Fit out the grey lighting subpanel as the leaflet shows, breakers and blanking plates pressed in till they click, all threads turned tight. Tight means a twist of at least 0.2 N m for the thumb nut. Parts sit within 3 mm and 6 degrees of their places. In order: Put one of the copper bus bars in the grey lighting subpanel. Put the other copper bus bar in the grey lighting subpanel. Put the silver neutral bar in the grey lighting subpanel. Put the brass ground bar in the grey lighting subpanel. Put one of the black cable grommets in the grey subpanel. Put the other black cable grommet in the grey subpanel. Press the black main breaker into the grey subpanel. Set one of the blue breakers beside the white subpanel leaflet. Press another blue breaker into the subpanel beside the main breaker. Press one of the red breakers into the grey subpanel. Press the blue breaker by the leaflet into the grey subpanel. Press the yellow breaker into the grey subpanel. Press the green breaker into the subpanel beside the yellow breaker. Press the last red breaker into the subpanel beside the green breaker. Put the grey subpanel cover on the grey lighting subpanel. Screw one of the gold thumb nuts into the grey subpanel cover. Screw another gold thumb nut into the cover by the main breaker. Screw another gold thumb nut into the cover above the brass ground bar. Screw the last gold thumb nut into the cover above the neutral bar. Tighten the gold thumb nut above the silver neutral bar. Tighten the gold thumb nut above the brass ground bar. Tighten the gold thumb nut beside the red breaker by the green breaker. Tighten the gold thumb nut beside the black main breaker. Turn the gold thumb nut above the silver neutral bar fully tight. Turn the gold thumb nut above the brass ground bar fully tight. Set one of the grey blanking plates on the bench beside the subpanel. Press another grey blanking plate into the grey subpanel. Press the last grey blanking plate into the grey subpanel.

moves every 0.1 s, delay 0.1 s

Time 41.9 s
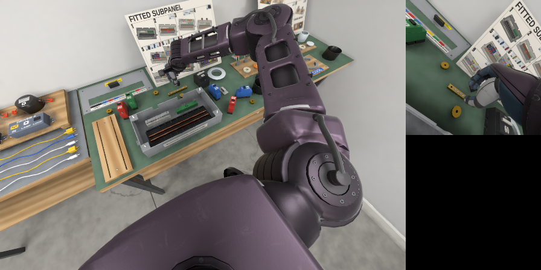C562 R463609379499600500448500585023t512522604i520557605m505557606r492534555l482533550e534540334

R495512505
R491524511500499499500
R493527509
R496520503
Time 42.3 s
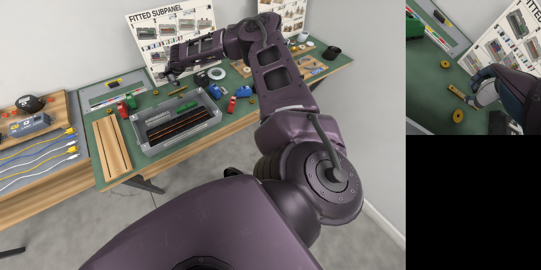C562 R461616382500600499447501585023t512522604i520557605m505557606r492534556l482533550e529545335

R500510499
R500503498
hold
hold
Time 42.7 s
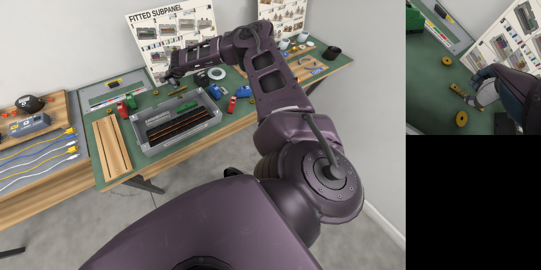C562 R461619383500600500447500585023t512522604i520557605m505557606r492534556l482533550e528547335

hold
R500509499
R500518499
R499520499
R499515499
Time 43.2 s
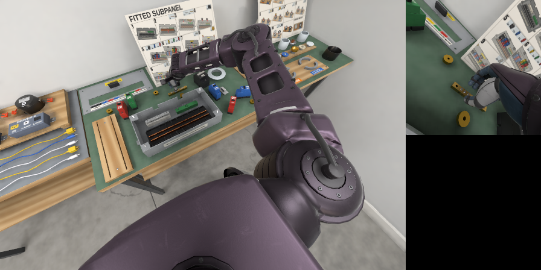C562 R461624383500600500447500585023t512522604i520557605m505557606r492534556l482533550e527550335

R500509499
R500503498
hold
hold
